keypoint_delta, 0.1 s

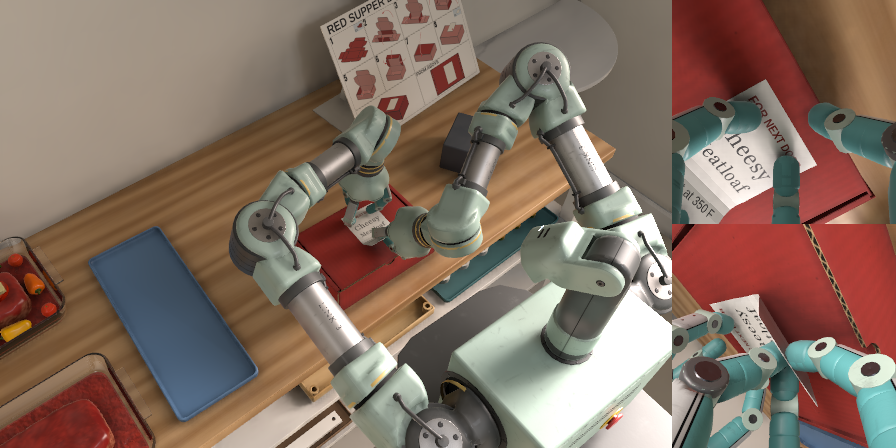R 87 955 739, -39 75 53, -48 33 -81, 0, tips 0 -5 147, 7 6 146, -6 4 146. L 33 967 812, -9 99 13, -58 -16 80, 35, tips 0 26 147, 23 -11 146, -22 -11 146. Base. Camera 1058, -1 78 63, 100 1 0

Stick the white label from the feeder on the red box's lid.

R500498500500500499500500499t500505497i495496497m505497497 L499507500497500504502501497t500501500i500496502m500496501 B500500500
